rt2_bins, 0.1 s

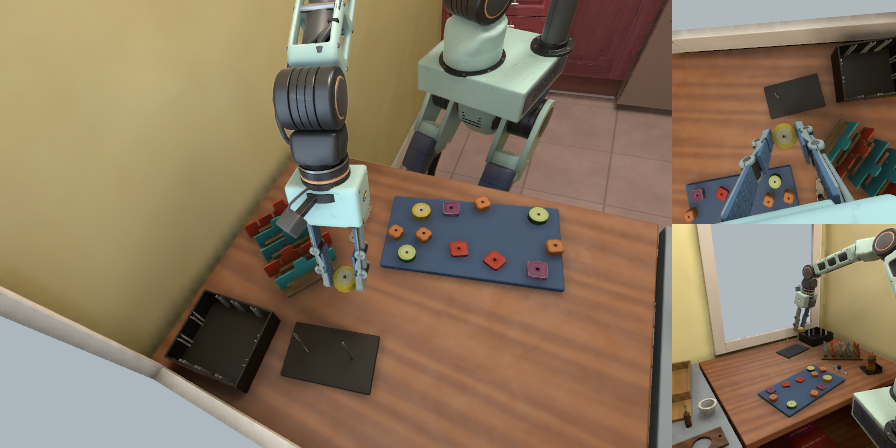R 650 153 179, 22 14 -97, 50 -86 -1, 39. Base. Camera 794 404 689, -32 -51 -80, -67 72 -19

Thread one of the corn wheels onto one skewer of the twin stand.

0 146 125 128 128 128 128 191 128 128 128
